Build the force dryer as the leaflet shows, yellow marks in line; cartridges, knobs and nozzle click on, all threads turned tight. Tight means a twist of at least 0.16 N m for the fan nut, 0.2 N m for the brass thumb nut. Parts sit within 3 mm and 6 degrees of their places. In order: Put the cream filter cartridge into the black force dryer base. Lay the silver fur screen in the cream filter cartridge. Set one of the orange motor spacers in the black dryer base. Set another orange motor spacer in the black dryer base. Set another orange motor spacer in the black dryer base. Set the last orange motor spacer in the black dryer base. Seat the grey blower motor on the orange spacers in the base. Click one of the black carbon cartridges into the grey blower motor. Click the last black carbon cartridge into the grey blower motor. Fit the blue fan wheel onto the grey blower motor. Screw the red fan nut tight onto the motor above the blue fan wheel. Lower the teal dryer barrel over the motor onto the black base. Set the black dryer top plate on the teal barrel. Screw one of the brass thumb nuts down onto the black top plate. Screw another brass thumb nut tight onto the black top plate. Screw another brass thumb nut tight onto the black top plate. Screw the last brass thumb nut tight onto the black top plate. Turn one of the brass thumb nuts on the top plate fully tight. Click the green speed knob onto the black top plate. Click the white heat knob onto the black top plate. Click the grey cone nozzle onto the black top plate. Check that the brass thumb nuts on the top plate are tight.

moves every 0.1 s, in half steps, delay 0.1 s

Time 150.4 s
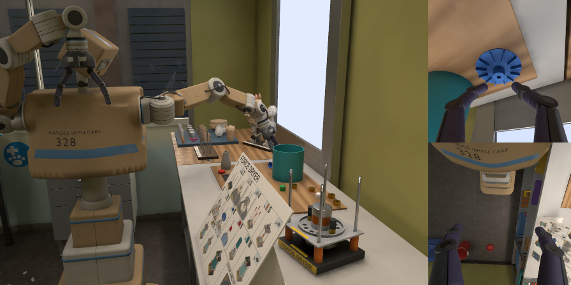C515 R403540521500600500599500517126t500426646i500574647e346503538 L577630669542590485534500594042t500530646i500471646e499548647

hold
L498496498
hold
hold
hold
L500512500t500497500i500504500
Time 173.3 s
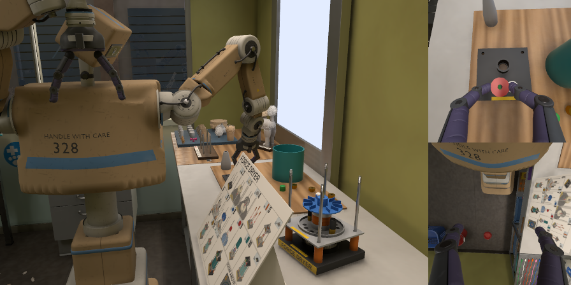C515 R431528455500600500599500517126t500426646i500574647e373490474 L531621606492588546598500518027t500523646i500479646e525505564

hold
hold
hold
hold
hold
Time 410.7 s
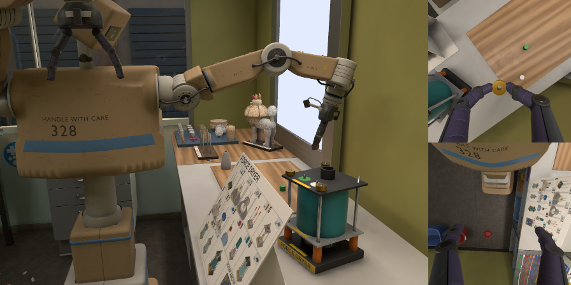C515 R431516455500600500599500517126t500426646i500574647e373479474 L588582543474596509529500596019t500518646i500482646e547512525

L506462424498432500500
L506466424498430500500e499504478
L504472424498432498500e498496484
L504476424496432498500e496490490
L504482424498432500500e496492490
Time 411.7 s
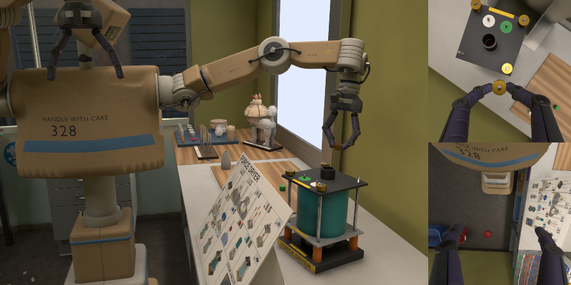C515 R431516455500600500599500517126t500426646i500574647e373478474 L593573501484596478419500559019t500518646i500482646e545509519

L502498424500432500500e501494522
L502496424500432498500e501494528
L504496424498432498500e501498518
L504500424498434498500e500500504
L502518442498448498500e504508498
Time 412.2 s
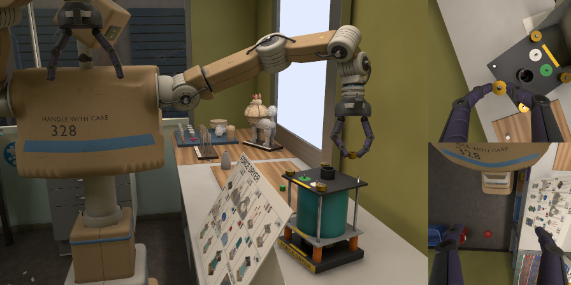C515 R431516456500600500599500517126t500426646i500574647e373478474 L595573480500596473400500502019t500518646i500482646e545507523

L499536466498470498500
L498532490498488500500
hold
L496498504500498500500
hold
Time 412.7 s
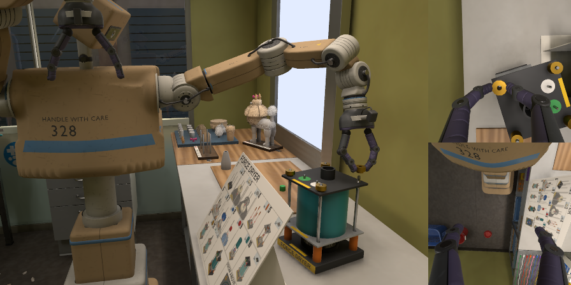C515 R431516456500600500599500517126t500426646i500574647e373479474 L596579474505596473402501482019t500518646i500482646e546510524

hold
hold
hold
L496498504
L494498506
hold
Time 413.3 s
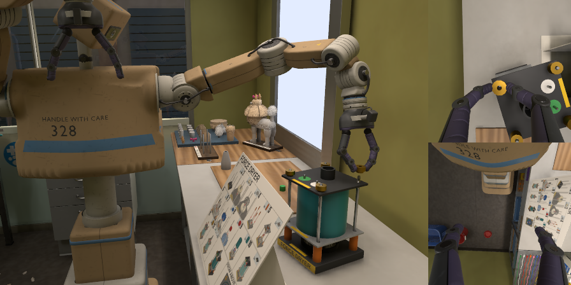C515 R431516455500600500599500517126t500426646i500574647e373479474 L596579474506596473402501482019t500518646i500482646e546510524

hold
hold
L496504502
L496512502
L494516502
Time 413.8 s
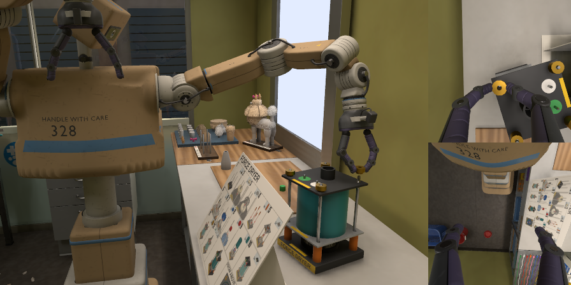C515 R431516455500600500599500517126t500426646i500574647e373479474 L596581474506596473402501482019t500518646i500482646e547511525

L494514502
hold
hold
L496496502
hold
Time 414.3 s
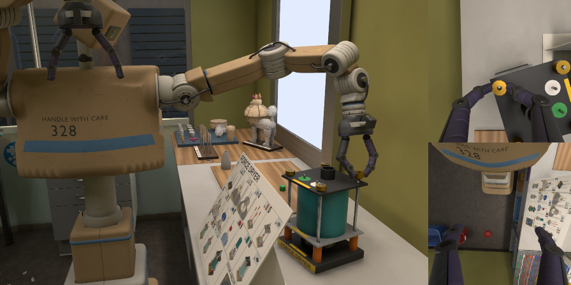C515 R431516455500600500599500517126t500426646i500574647e373479474 L596583474506596473402501482019t500518646i500482646e547512525

hold
hold
hold
hold
L494494502
hold
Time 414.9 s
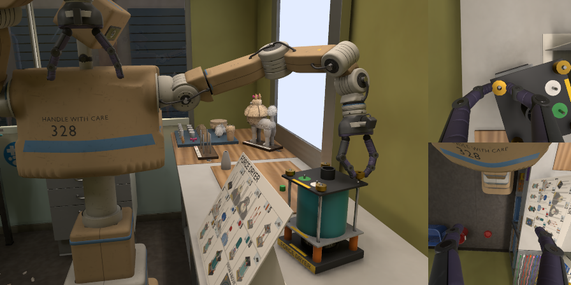C515 R431516455500600500599500517126t500426646i500574647e373479474 L596584474506596473402501482019t500518646i500482646e547512525

hold
hold
L494504504
L496508504502502500500
L498506502514500502500
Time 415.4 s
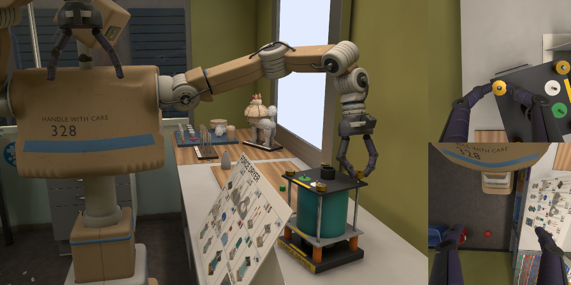C515 R431516455500600500599500517126t500426646i500574647e373479474 L595584474506596473402501482019t500518646i500482646e547513525

L498498500530500505500
L496496498538500507500
L496496496536500507500
L496496498522500503500
L494496500
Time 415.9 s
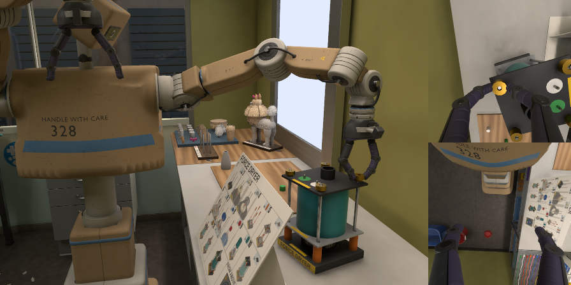C515 R431516455500600500599500517126t500426646i500574647e373479474 L596585473500600499402500482019t500518646i500482646e540514497

hold
hold
L494498502500500500500t500479491i500531485
L494500502500508500500t500469483i500544472
L494498502500546500500t500466480i500548467
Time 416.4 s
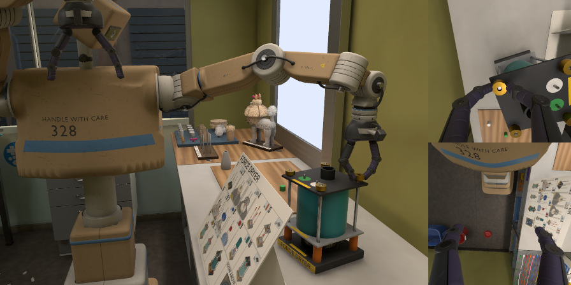C515 R431516455500600500599500517126t500426646i500574647e373479474 L596585473500600500401500483019t500518646i500482646e540514497

L496498502500588500500i500548466
L496498502500612500500
L494498502500618500500t500466480
L496498502500618500500
L496498502500614500500
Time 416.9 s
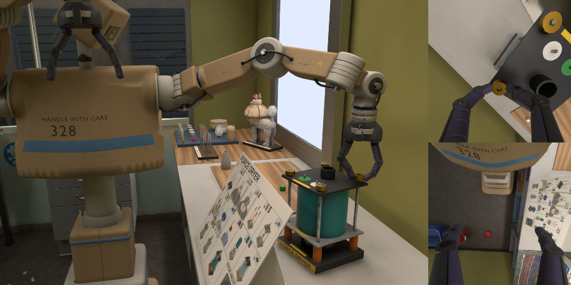C515 R431516456500600500599500517126t500426646i500574647e374479474 L596585474500600500422500562018t500517645i500483646e539509500

L496498502500614500500
L496498502500616500500
L496498502500618500500
L494498500500616500500
L494498500500616500500
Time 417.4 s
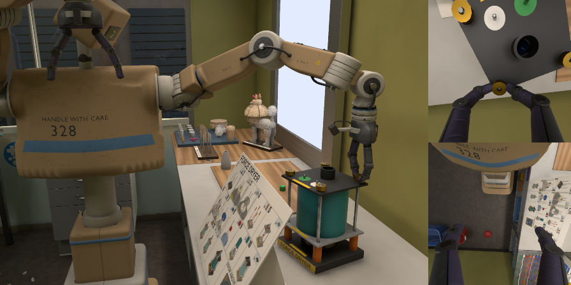C515 R431516455500600500599500517126t500426646i500574647e374479474 L596585474500600500514500599018t500517645i500483646e538504502

L494498500500618500500
L494498500500616500500
L494498500500618500500
L494498502500616500500
L494498502500616500500
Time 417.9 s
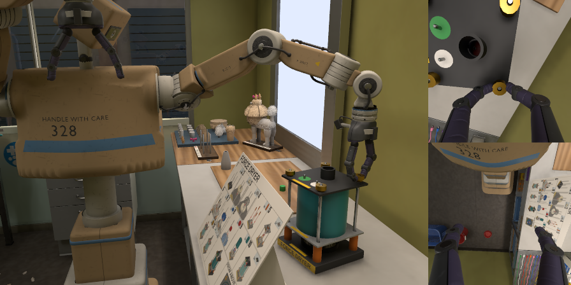C515 R431516455500600500599500517126t500426646i500574647e373479474 L596585474500600500593500536018t500517645i500483646e537503501

L494498500500614500500
L494498500498616500500
L494498502498614500500
L494498502500616500500
L494498502500616500500e514530496
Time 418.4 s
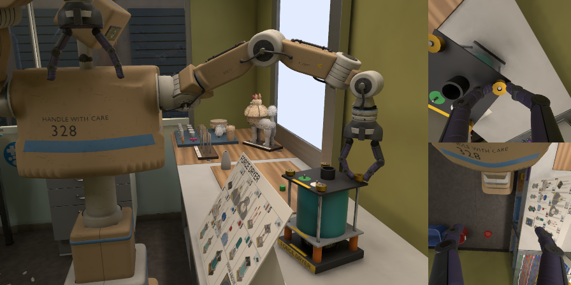C515 R431516455500600500599500517126t500426646i500574647e373478474 L596586474500600500579500438018t500517645i500483646e537504500

L494498502500616500500
L494498502500616500500
L494498502500614500500
L494498502498614502500
L494498502498614502500
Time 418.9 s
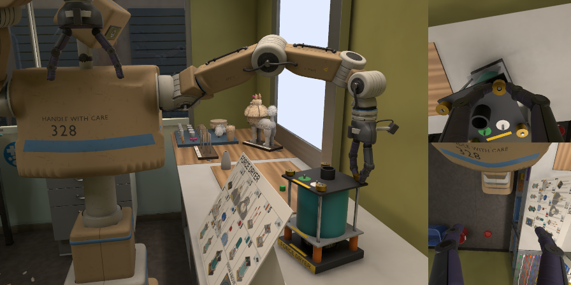C515 R431516455500600500599500517126t500426646i500574647e373478474 L596586473501600501485501401018t500517645i500483646e540511500

L494498502500614500500
L494498502500616500500
L494498502500614502500
L494498502498616502500t500474486i500539477
L494498504498616500500t500490497i500515495e506516508
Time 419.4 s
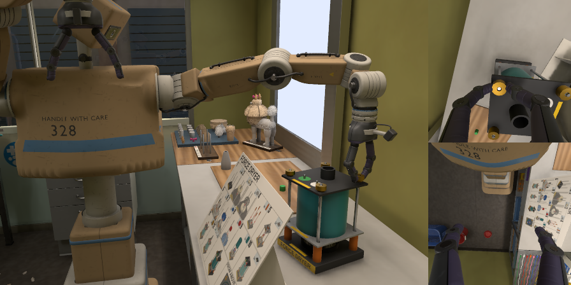C515 R431516455500600500599500517126t500426646i500574647e373478474 L596586473500600501407500463018t500517645i500483646e545520504

L494498502500608500500t500501500i500499500e500504500
L494498502500566500500t500503500i500497500
L494500502500526500500t500504500i500495500
L494498504500504500500t500507500i500493500
L494496504t500507500
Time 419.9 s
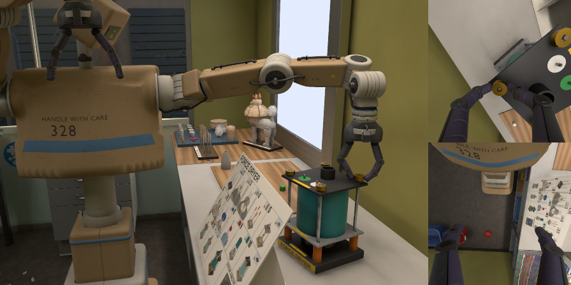C515 R431516455500600500599500517126t500426646i500574647e373478474 L596586473500600500403500524026t500521646i500479646e545520504

Lt500504500i500496500
Li500499500
hold
hold
L492498502
hold
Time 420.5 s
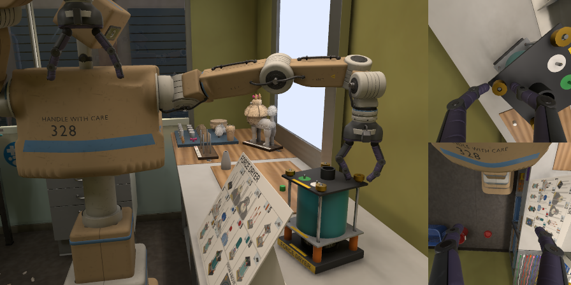C515 R431516455500600500599500517126t500426646i500574647e373478474 L596586473500600500403500524036t500527646i500474647e545520504

hold
hold
L494496504500456500500e490476486
L494494504500412500500
L494492502500392498500
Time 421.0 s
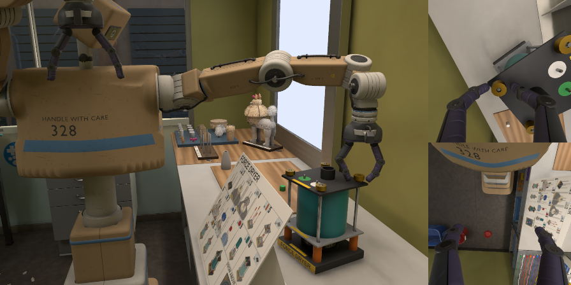C515 R431516455500600500599500517126t500426646i500574647e373478474 L596586473500600500400500494036t500527646i500474647e543516502

L496494504500392498500
L496496504500390498500
L496496504500392500500
L496494502500392498500
L496494502500392498500
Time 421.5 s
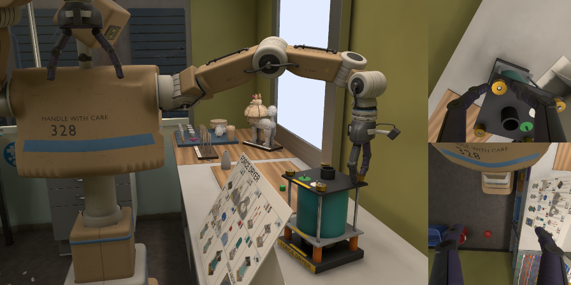C515 R431516455500600500599500517126t500426646i500574647e373478474 L596586474500600500450500413036t500527646i500474647e539508500

L496494502500394498500
L496494502500394500500
L496494502500390500500
L496496504500390500500
L496496502500390498500
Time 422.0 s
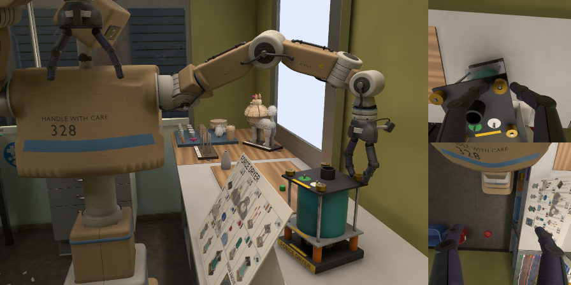C515 R431516455500600500599500517126t500426646i500574647e373478474 L596585474499600500544500410036t500527646i500474647e537504500

L496496502500390498500
L496496502500392500500
L496498504500392500500
L498496502502394500500
L498496502502392500500
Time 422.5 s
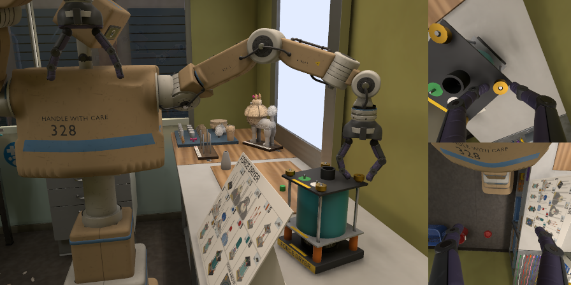C515 R431516455500600500599500517126t500426646i500574647e373478474 L596585474500600500599500488036t500527646i500474647e537502502

L496496502500392500500
L496496504500390498500t500495500i500505500
L496496504500392500500
L496496502500392500500i500505500
L496498502500394500500t500496500i500505500
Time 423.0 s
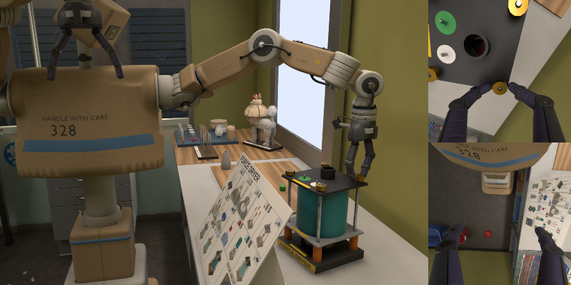C515 R431516455500600500599500517126t500426646i500574647e373478474 L596585474500600500564500576027t500522646i500478646e539504502

L496496502500400500500t500495500i500505500
L496496504500436500500i500505500
L496496504500476500500t500499500i500501500
Lt500487495i500520492
Lt500474487i500538478
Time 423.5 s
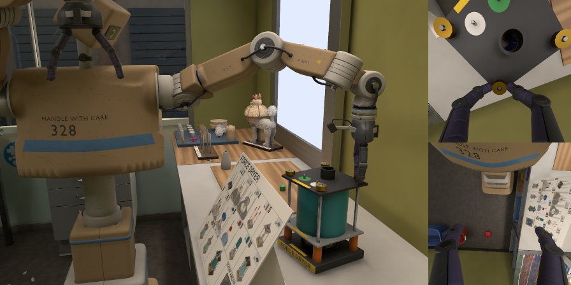C515 R431516455500600500599500517126t500426646i500574647e373478474 L596585474500600500522500598021t500519646i500481647e539506502

Lt500465479i500548465
Lt500467480i500547466
Lt500466480i500547466
L498494502
Lt500467481
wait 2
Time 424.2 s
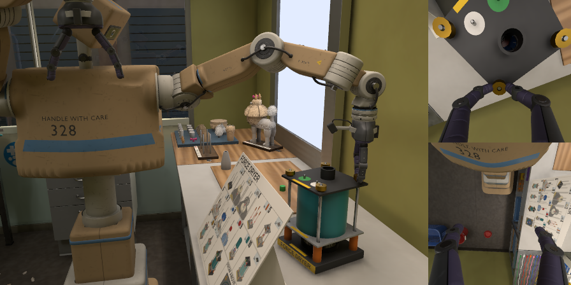C515 R431516455500600500599500517126t500426646i500574647e373478475 L596585474500600500522500597018t500517645i500483646e539507502

L498494502500544500500
L498494502500588500500
L496494502500610498500
L496494502500614498500
L496494502500612500500
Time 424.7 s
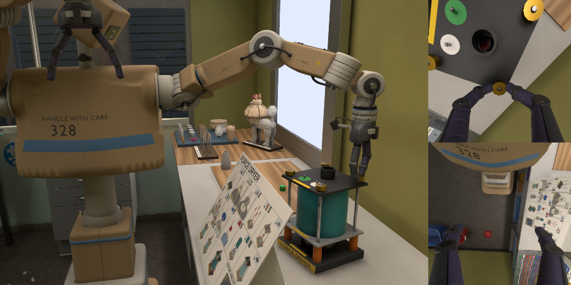C515 R431516455500600500599500517126t500426646i500574647e373478474 L596585474500600500580500559018t500517645i500483646e538504502

L496494502500610500500
L496494502500610498500
L496494502500610498500
L496494502500610500500
L496494502500608500500
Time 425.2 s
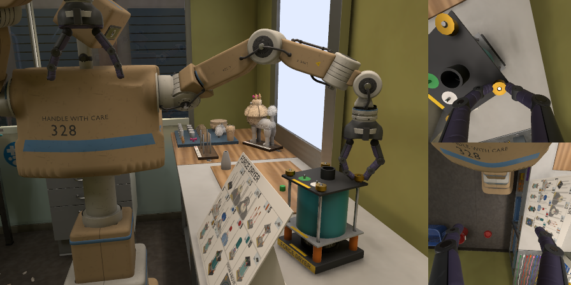C515 R431516455500600500599500517126t500426646i500574647e373478474 L596585474500600500593500464018t500517645i500483646e537503501

L496494502500610500500
L494494502500610500500
L494494504498610500500
L494494504498610500500
L494494504500608500500
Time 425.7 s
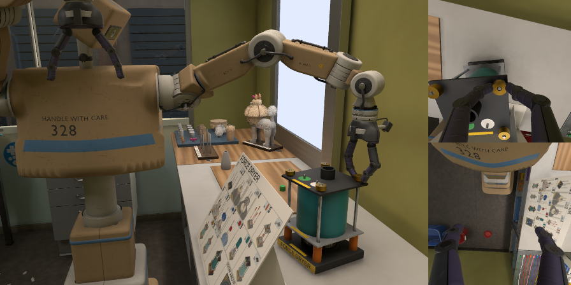C515 R431516455500600500599500517126t500426646i500574647e373478475 L596585474500600500520500402018t500517645i500483646e537504500

L494494504500610500500
L496494504500612500500
L496494504500612500500e518536505
L496494504500608500500
L496494504498608500500
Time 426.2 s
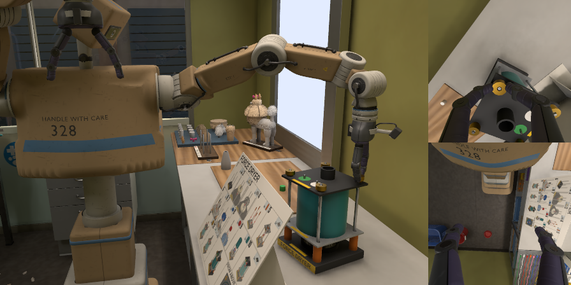C515 R431516455500600500599500517126t500426646i500574647e373478475 L596586473500600501428501430018t500517645i500483646e539510499

L496494504498610500500
L496494504500612500500
L496494504500610500500
L496494504500610500500
L496494504498610500500
